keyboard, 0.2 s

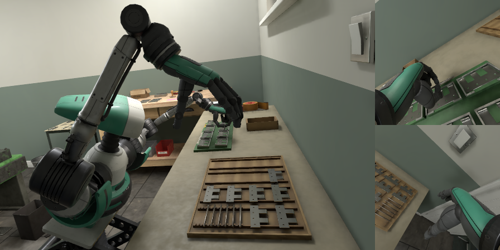R 20 130 520, -1 100 0, 99 1 -17, 96, tips 15 -12 123, 21 106 124, 4 106 125, -13 107 122, -28 104 102. L 150 393 1375, 13 97 -18, -97 16 19, 0, tips 18 -39 106, 19 -54 108, 7 -45 65, -10 -43 57, -22 -42 52. Base. Camera 1304, -3 25 97, 99 13 0

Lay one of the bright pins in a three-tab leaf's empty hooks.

L> d11 w47 index -1 0 -1
